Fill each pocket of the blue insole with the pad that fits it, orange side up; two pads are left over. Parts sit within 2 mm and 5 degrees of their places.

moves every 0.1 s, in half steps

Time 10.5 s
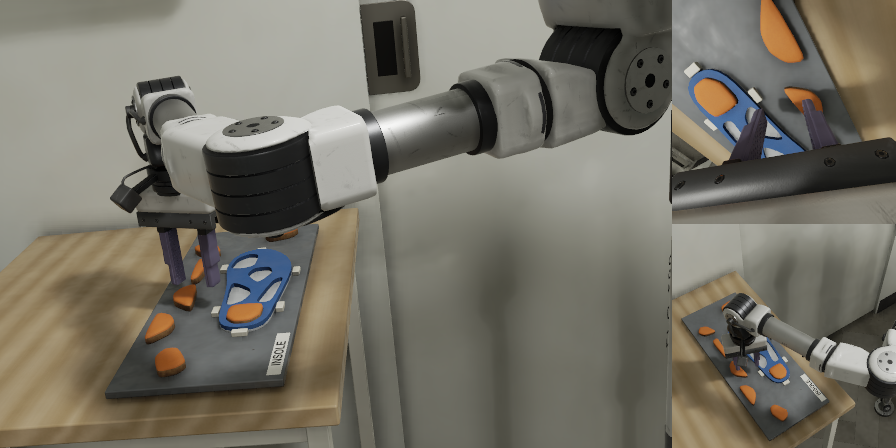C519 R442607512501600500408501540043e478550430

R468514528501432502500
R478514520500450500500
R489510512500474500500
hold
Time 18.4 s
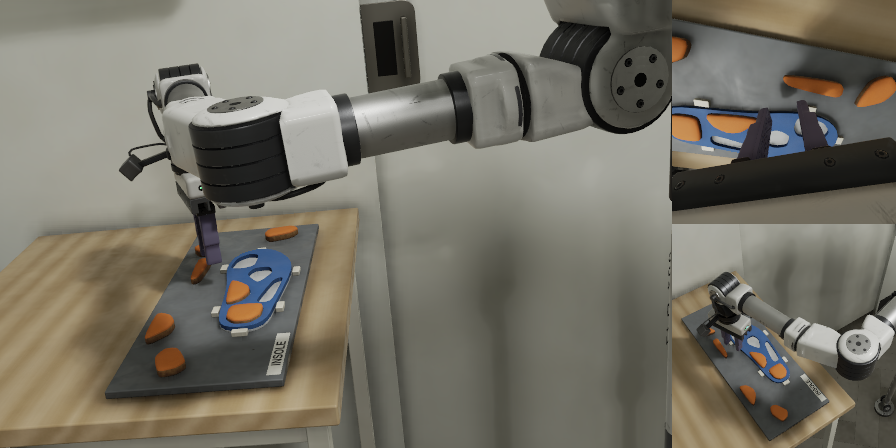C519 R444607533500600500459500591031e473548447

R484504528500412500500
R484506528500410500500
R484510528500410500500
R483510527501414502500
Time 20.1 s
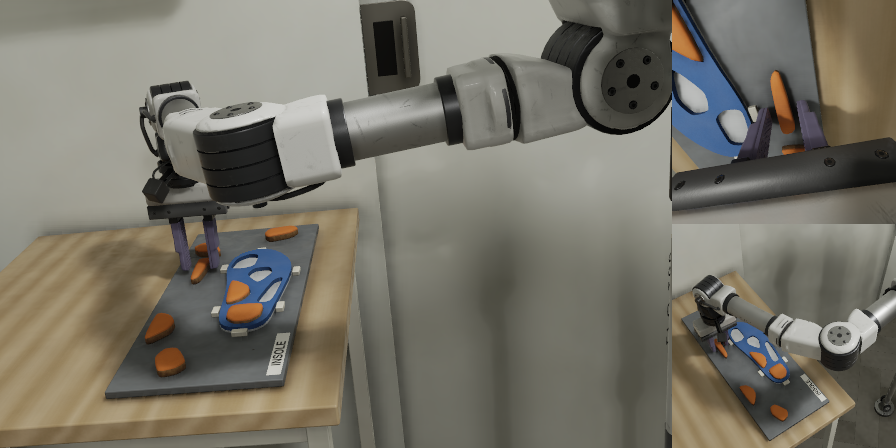C519 R438614542500600500400500508029e472552458

hold
hold
hold
R500498500
R500486500e500500497
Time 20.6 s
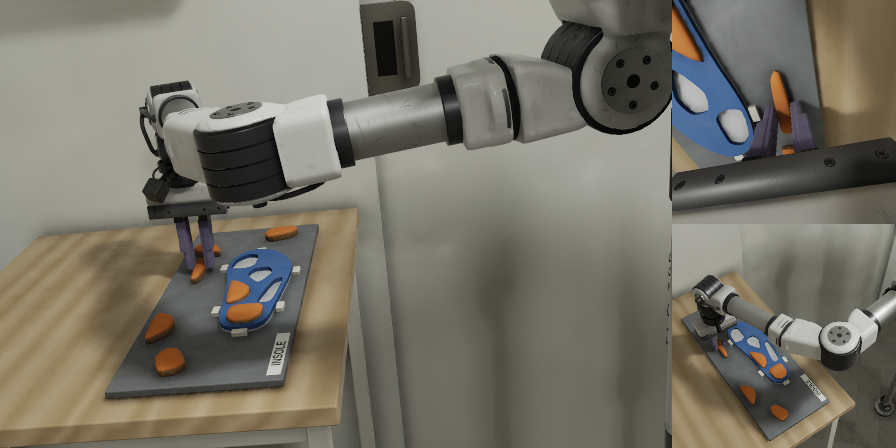C519 R438614542500600500400500508017e472552458

R502474499500504500500
R508474491500524500500
R513480484500550500500
R520486477500572500500
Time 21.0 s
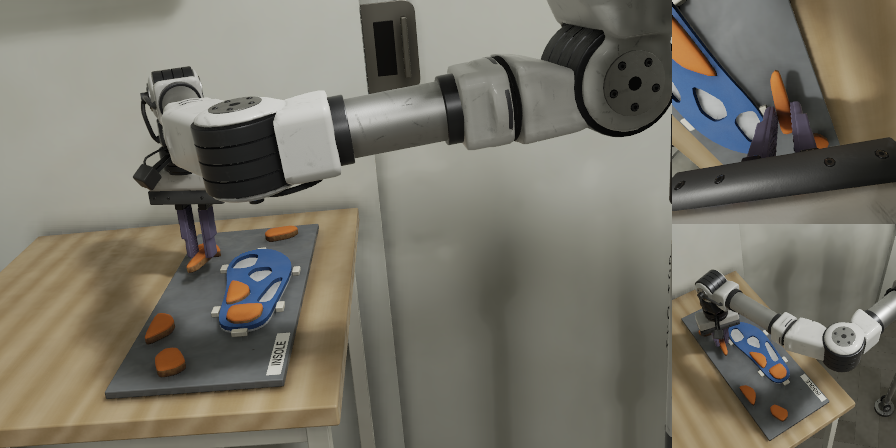C519 R440609541500600500404500527017e472550456

R524488473500588500500
R527492470499594498500
R527494470499594498500
R526496472500594500500
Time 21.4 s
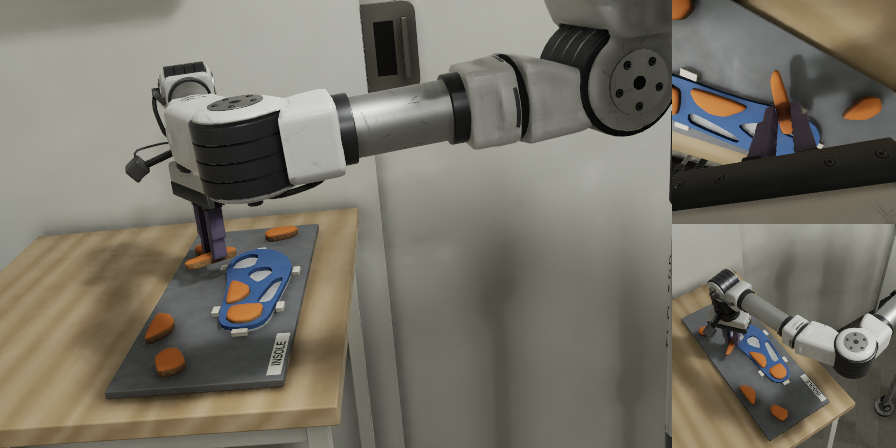C519 R446607534500600500442500582017e473548448

R526496472500596500500
R527498470498596501500e508502465
R527498470498594501500
R526500472499594498500
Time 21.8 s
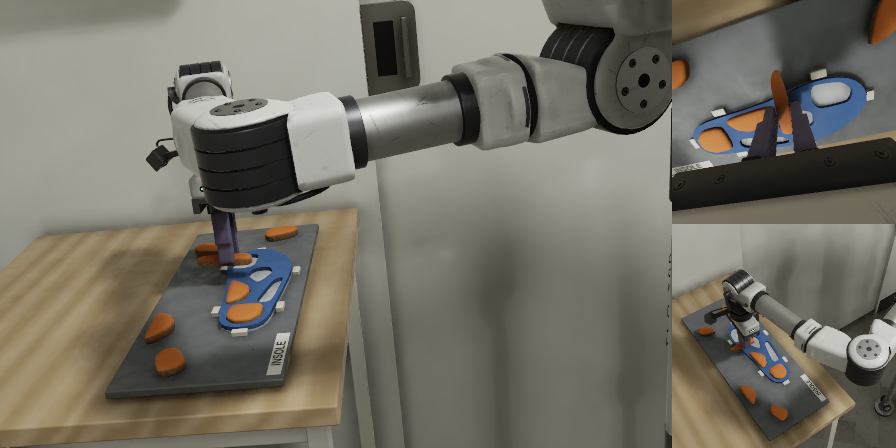C519 R452606527499600500519500598017e474548440

R526500472499594498500
R526502472499596498500
R527502470500596500500
R527504470500594500500
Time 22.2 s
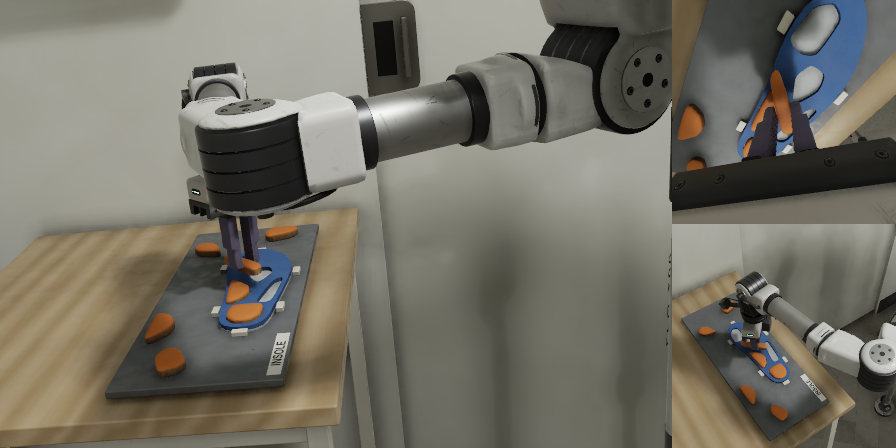C519 R458606521499600500579500561017e477546433

R527506470499594498500e512506470
R526508472499596498500
R524510473500592500500
R520512477500574500500
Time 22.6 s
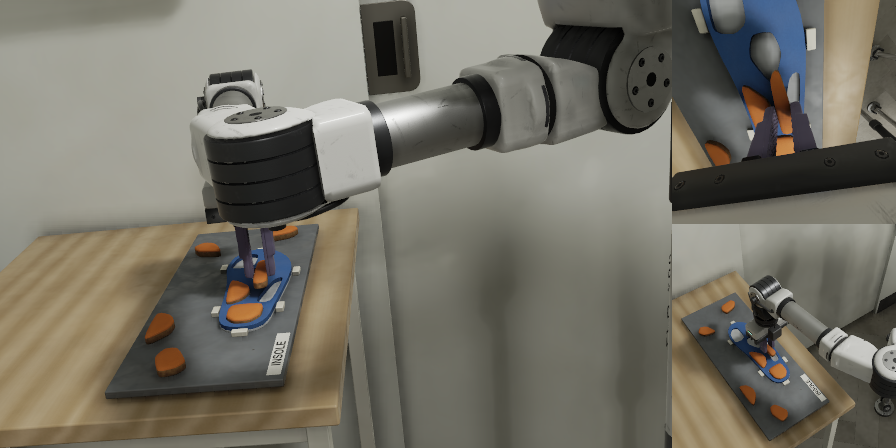C519 R464608515500600500600500497017e479547426

R516512485499554498500
R509508492499530498500
hold
hold
hold
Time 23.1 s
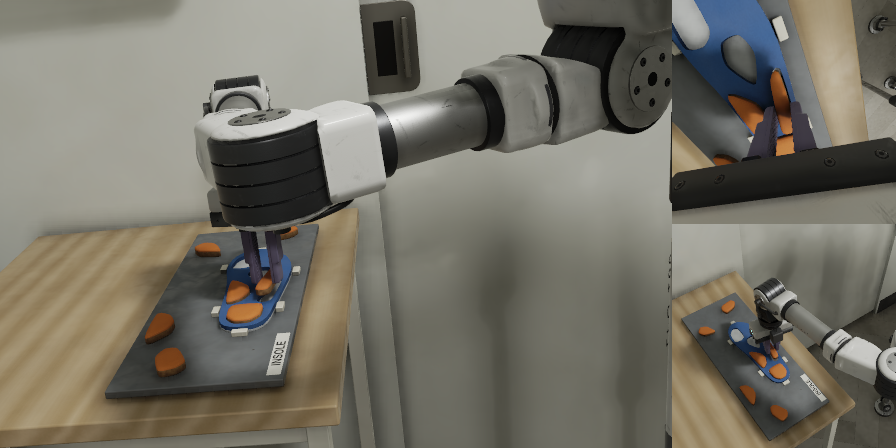C519 R465609513501600500598499478017e480547424

R500504500
R499510498501502502500
R499512498
R500510500
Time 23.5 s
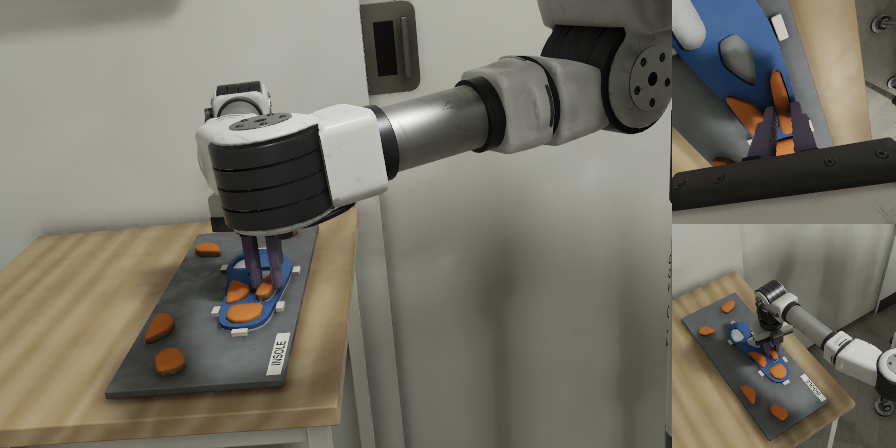C519 R465611513500600500597500478017e481548424

R500510500
R500510500
hold
R500502500
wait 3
R500500500500500500510
R500500500500500500506
hold
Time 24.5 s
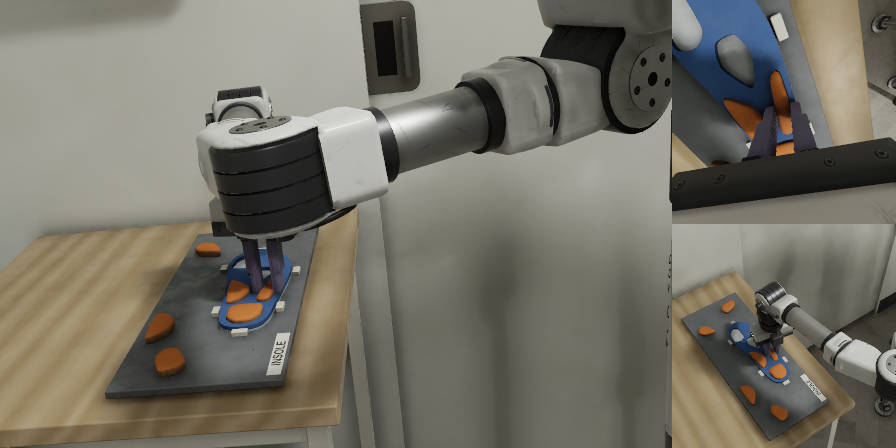C519 R465613513500600500597500478017e481549424

hold
hold
hold
R500498500
R500486500
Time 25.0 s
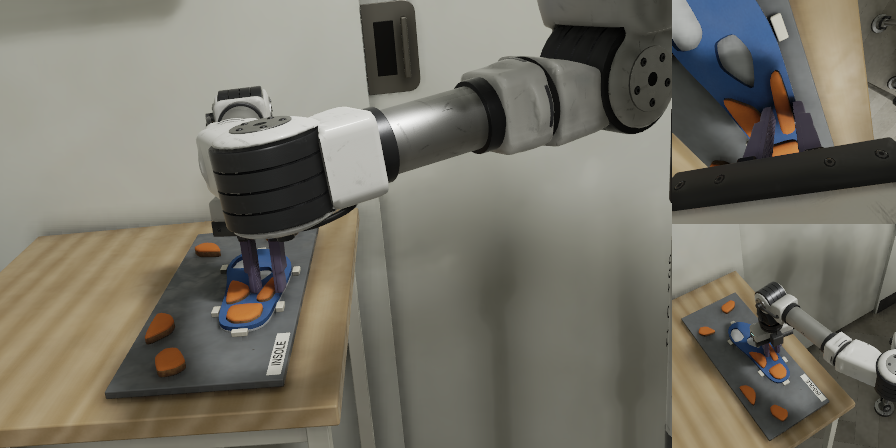C519 R465613513500600500597500478023e481549424

R499472496
R486470476500492500500
R468476451500482500524
R455484428499472498500e528498452
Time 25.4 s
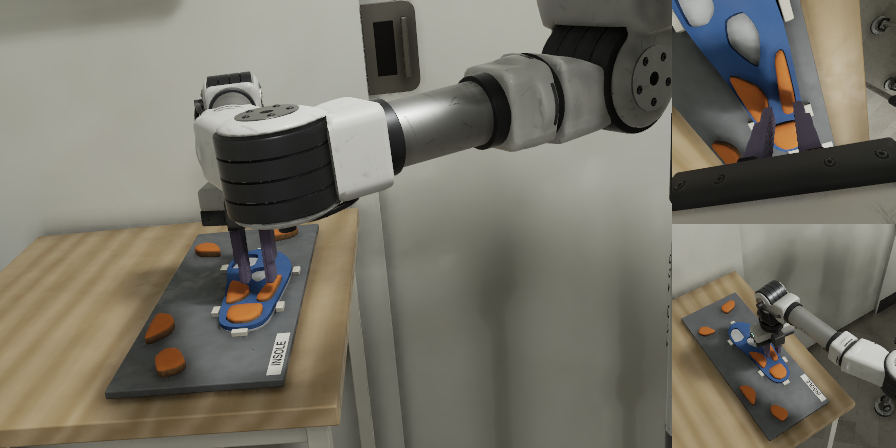C519 R463607510500600500598500482023e483546420

R447490414500468500500
R443496410500466500500
R443502410500466500500
R442508408498464501500
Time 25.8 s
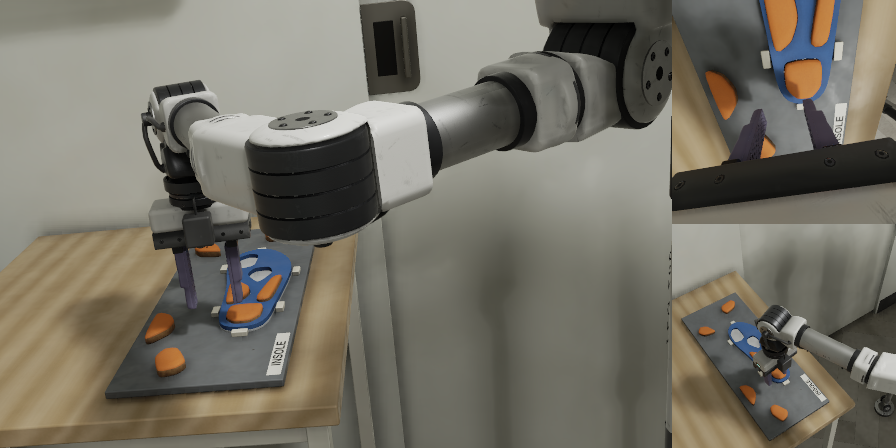C519 R452606491500600500600500506044e491545408

R444514411498466501500
R455518428500474500500
R467520449500482500500
R483514473500490500500
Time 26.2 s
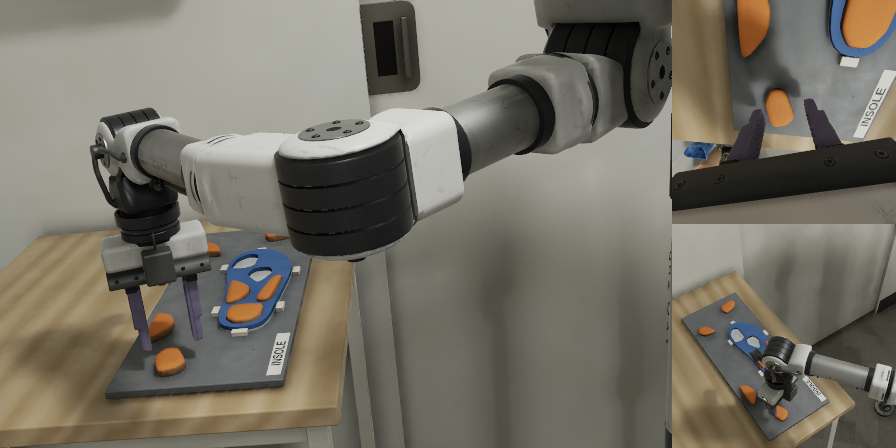C519 R440610473500600500596500529047e496547402

hold
R500500500
R498500501498500501500
hold
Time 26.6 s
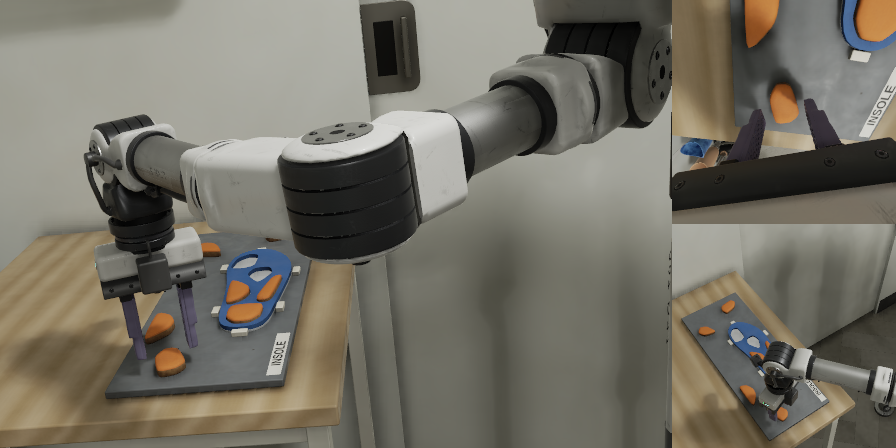C519 R439610472500600500595500531047e496547402

R500502500
R500508500
R500516500
R500516500
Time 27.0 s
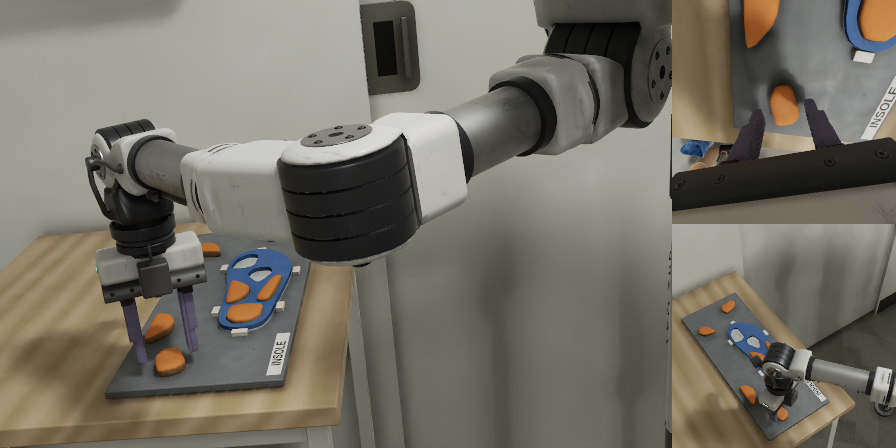C519 R439612472500600500595500531047e496548402

R500512500
R500506500
hold
R500502500500500500478
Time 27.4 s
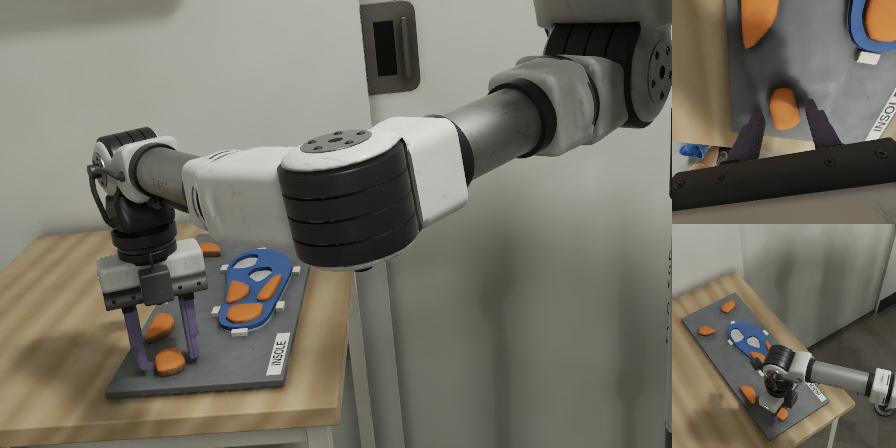C519 R439614472500600500595500531047e496548402

hold
hold
hold
hold
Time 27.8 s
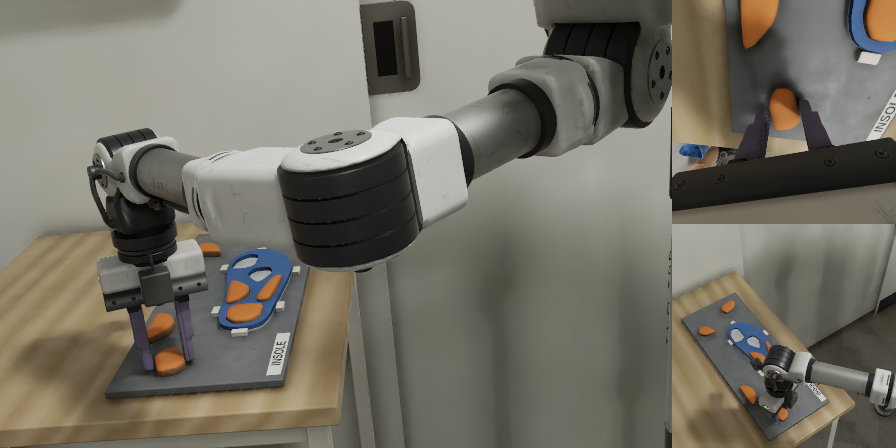C519 R439614472500600500595500531032e496548402

hold
R501496502
R501484502
R501472504500502500490
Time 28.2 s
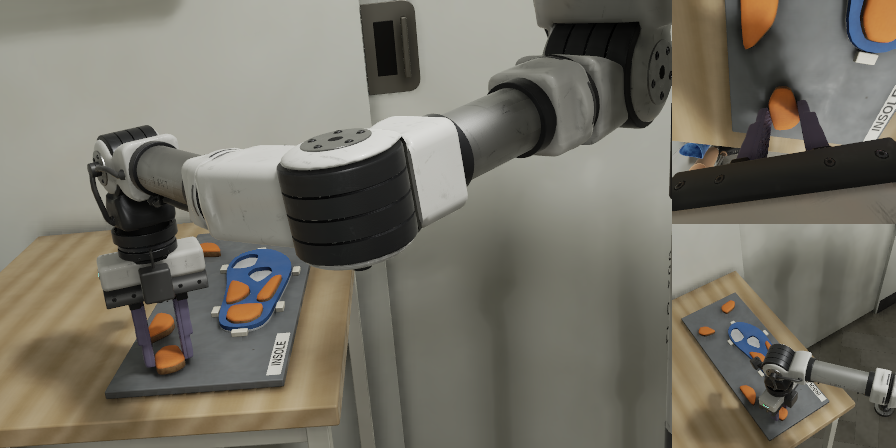C519 R440612472500600500595500531032e496548402

R506470526500506500500
R511474555500510500500
R518480583500514500500
R522484601500518500500
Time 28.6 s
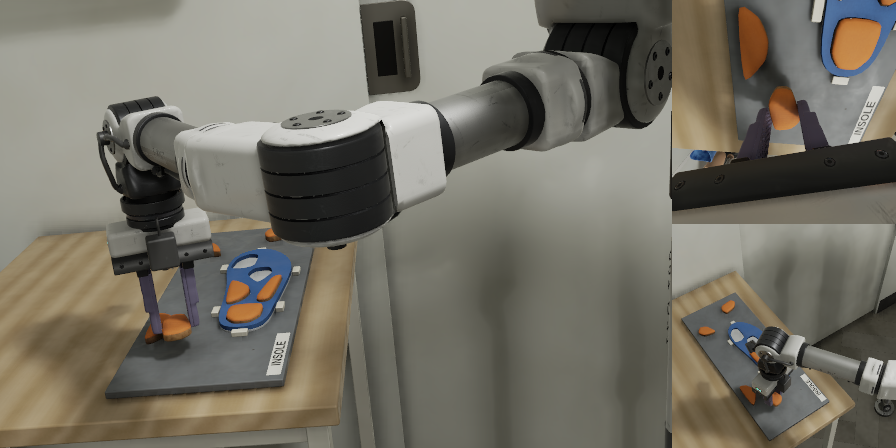C519 R442607483500600500597500524032e491545407

R523488605500520500500
R521492606500520500500
R521496606502520499500e458508575
R524500606502522499500
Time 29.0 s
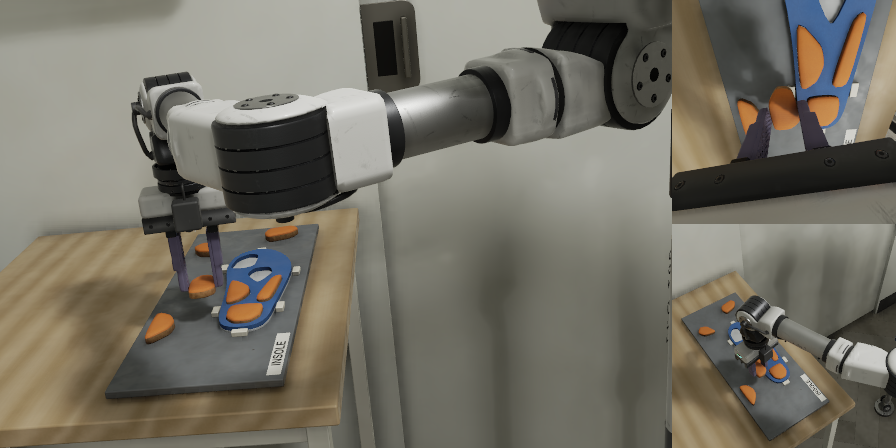C519 R446605503500600499599500511032e481544423

R523504605500522500500
R523506605501520502500
R521510606501520502500
R523514602500520500500
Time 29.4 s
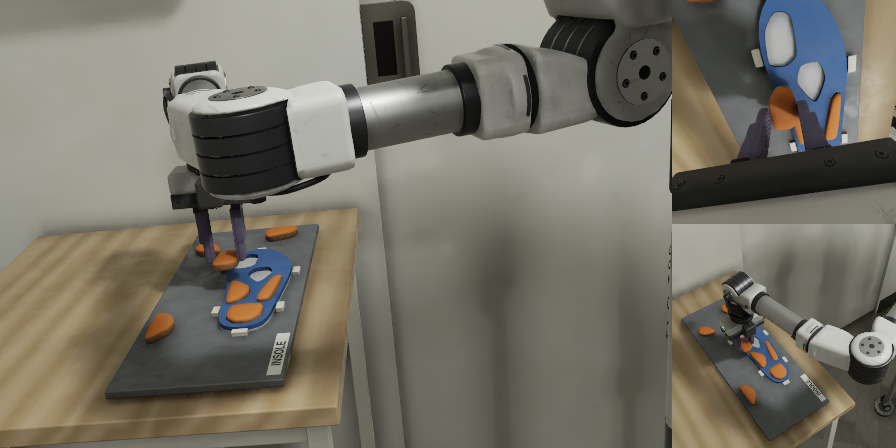C519 R451606526500600500600500495032e474545442

R519518585500516500500
R512520560503510500500
R507512531503506500500
R502504509500502500500
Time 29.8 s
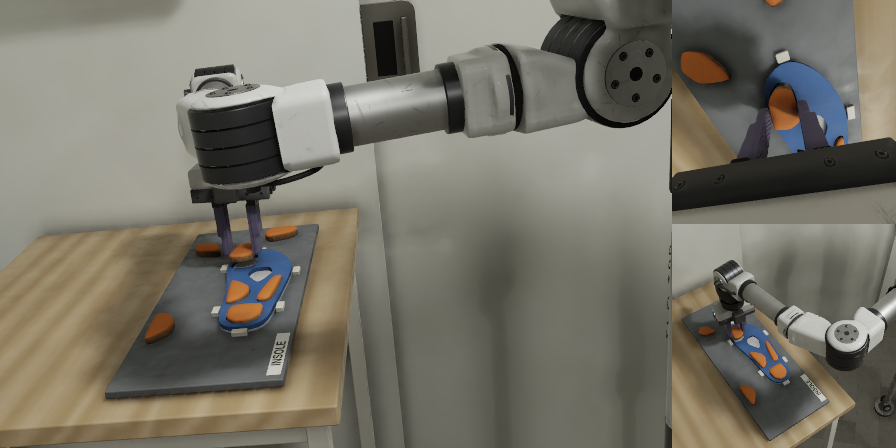C519 R454610542500600500599500484032e472546454

hold
hold
hold
R499504498500498500500
R500508497
